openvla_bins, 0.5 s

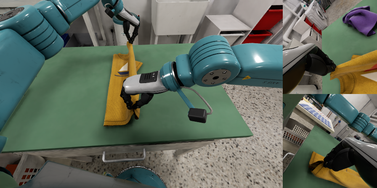R -29 33 327, -26 57 78, -94 -32 -8, 0, tips 15 38 125, 22 50 126, 6 52 127. L -53 -270 545, -9 59 80, -90 29 -31, 0, tips 14 -44 123, 21 -48 125, 5 -46 124. Base. Head 12 54. Camera 1208, 0 -58 -81

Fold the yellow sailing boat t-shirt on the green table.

138 135 138 128 120 131 0 128 128 128 128 128 128 128 128 128 144 140 146 127 127 134 0 128 128 128 128 128 128 128 128 128 128 128 128 128 128
